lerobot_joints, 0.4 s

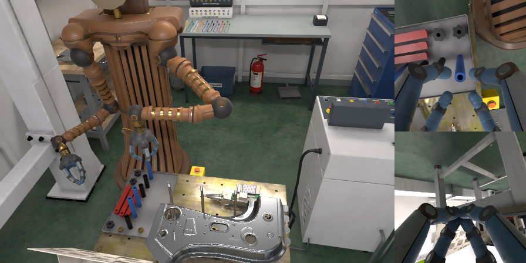R joints 12 -22 20 112 61 -79 -115, 467 -279 -6, 58 58 -58, -7 74 67, 6, tips 0 -14 178, 11 -2 178, 1 11 178, -10 -1 179. L joints 54 72 -107 139 66 -93 118, 424 148 188, 0 0 -100, -86 -51 0, 49, tips 0 34 179, 35 0 179, 0 -34 179, -35 1 179. Torso joints 241. Base. Camera 1513 615 1233, -78 -12 -62, -12 99 -5
{"right_j1.pos": 12.1, "right_j2.pos": -22.1, "right_j3.pos": 20.0, "right_j4.pos": 112.1, "right_j5.pos": 61.2, "right_j6.pos": -78.9, "right_j7.pos": -115.4, "right_grip.pos": 3, "right_thumb_x.pos": 0.0, "right_thumb_y.pos": -14.1, "right_thumb_z.pos": 178.0, "right_index_x.pos": 11.4, "right_index_y.pos": -2.1, "right_index_z.pos": 178.5, "right_middle_x.pos": 0.9, "right_middle_y.pos": 11.2, "right_middle_z.pos": 178.0, "right_ring_x.pos": -10.5, "right_ring_y.pos": -0.7, "right_ring_z.pos": 178.6, "left_j1.pos": 53.5, "left_j2.pos": 72.3, "left_j3.pos": -107.0, "left_j4.pos": 138.5, "left_j5.pos": 65.7, "left_j6.pos": -92.7, "left_j7.pos": 117.9, "left_grip.pos": 25, "left_thumb_x.pos": 0.0, "left_thumb_y.pos": 34.4, "left_thumb_z.pos": 178.6, "left_index_x.pos": 35.0, "left_index_y.pos": 0.5, "left_index_z.pos": 179.4, "left_middle_x.pos": 0.1, "left_middle_y.pos": -34.4, "left_middle_z.pos": 179.0, "left_ring_x.pos": -34.7, "left_ring_y.pos": 0.5, "left_ring_z.pos": 178.6, "t1.pos": 240.7, "forward.pos": 0.0, "left.pos": 0.0, "turn_left.pos": 0.0}

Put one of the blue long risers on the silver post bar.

{"right_j1.pos": 12.1, "right_j2.pos": -22.0, "right_j3.pos": 20.0, "right_j4.pos": 112.1, "right_j5.pos": 61.3, "right_j6.pos": -78.9, "right_j7.pos": -115.4, "right_grip.pos": 0, "right_thumb_x.pos": 0.0, "right_thumb_y.pos": -11.5, "right_thumb_z.pos": 176.7, "right_index_x.pos": 7.1, "right_index_y.pos": -2.3, "right_index_z.pos": 176.1, "right_middle_x.pos": 0.7, "right_middle_y.pos": 7.7, "right_middle_z.pos": 176.5, "right_ring_x.pos": -6.2, "right_ring_y.pos": 0.0, "right_ring_z.pos": 176.6, "left_j1.pos": 53.8, "left_j2.pos": 72.1, "left_j3.pos": -107.5, "left_j4.pos": 138.5, "left_j5.pos": 65.0, "left_j6.pos": -92.5, "left_j7.pos": 117.7, "left_grip.pos": 25, "left_thumb_x.pos": 0.0, "left_thumb_y.pos": 34.5, "left_thumb_z.pos": 178.6, "left_index_x.pos": 35.1, "left_index_y.pos": 0.5, "left_index_z.pos": 179.4, "left_middle_x.pos": 0.2, "left_middle_y.pos": -34.7, "left_middle_z.pos": 179.1, "left_ring_x.pos": -34.9, "left_ring_y.pos": 0.5, "left_ring_z.pos": 178.7, "t1.pos": 240.8, "forward.pos": 0.0, "left.pos": 0.0, "turn_left.pos": 0.0}
